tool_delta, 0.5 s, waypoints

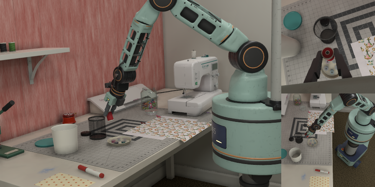R -171 402 1651, -40 85 35, 65 -1 76, 28. Camera 525, -1 18 98, 100 5 0

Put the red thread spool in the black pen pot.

R580499529501461499472
